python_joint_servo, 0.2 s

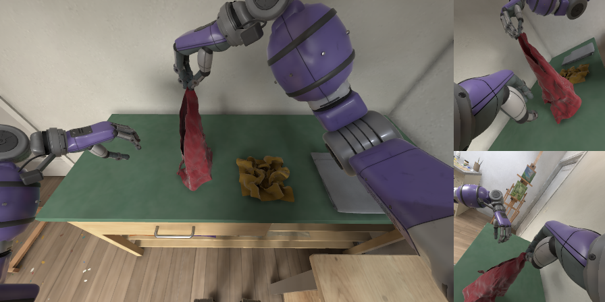R joints 75 12 -38 94 74 -82 -12, 463 85 523, 7 26 -96, 25 93 27, 0, tips 14 46 121, 16 58 125, 4 50 122, -13 51 122. L joints 12 38 19 107 89 -77 -48, 413 279 349, 27 -35 -90, -55 71 -44, 28, tips 15 -25 124, 21 -68 125, 4 -69 126, -13 -69 122. Torso joints 533. Base. Head 0 49. Camera 90 0 718, 66 0 -75, 0 -100 0
right.servo_j([1.310, 0.210, -0.668, 1.637, 1.290, -1.439, -0.205])
right.gripper.move(0.000)
right.move_thumb(0.014, 0.046, 0.121)
right.move_index(0.016, 0.058, 0.125)
right.move_middle(0.004, 0.050, 0.122)
right.move_ring(-0.013, 0.051, 0.122)
left.servo_j([0.217, 0.661, 0.331, 1.872, 1.552, -1.348, -0.842])
left.gripper.move(0.028)
left.move_thumb(0.015, -0.025, 0.124)
left.move_index(0.021, -0.068, 0.125)
left.move_middle(0.004, -0.069, 0.126)
left.move_ring(-0.013, -0.069, 0.122)
torso.move(0.533)
base.move(0.000, 0.000, 0.000)
head.move(0.001, 0.851)

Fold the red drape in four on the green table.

right.servo_j([1.333, 0.215, -0.675, 1.629, 1.307, -1.421, -0.188])
right.move_thumb(0.019, 0.067, 0.110)
right.move_index(0.019, 0.038, 0.117)
right.move_middle(0.004, 0.048, 0.121)
right.move_ring(-0.013, 0.052, 0.122)
left.servo_j([0.179, 0.632, 0.356, 1.861, 1.572, -1.336, -0.895])
left.gripper.move(0.031)
left.move_thumb(0.015, -0.024, 0.124)
left.move_index(0.021, -0.069, 0.125)
left.move_ring(-0.013, -0.069, 0.121)
